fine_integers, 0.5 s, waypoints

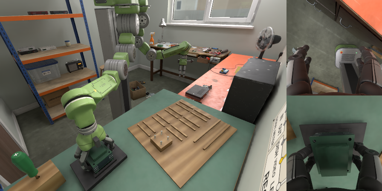R 97 -767 905, 0 1 -100, 53 85 1, 78, tips 19 -49 147, 18 44 147, -18 45 146, -18 -48 146. L 449 251 846, 0 0 -100, 0 -100 0, 126, tips 18 74 147, 18 -74 147, -18 -74 147, -18 74 147. Base. Camera 349 -1036 1378, -19 82 -54, 98 21 -3
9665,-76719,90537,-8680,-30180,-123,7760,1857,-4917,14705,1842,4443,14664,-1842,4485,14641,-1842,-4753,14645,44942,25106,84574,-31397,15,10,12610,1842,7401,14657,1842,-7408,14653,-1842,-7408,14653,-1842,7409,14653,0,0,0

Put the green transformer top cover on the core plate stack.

9679,-76763,90245,-8653,-30164,-126,8799,1858,-5488,14706,1842,5080,14661,-1842,5119,14639,-1842,-5261,14619,44973,25091,84566,-31402,15,-7,12610,1842,7401,14657,1842,-7410,14652,-1842,-7410,14652,-1842,7409,14653,8,21,5
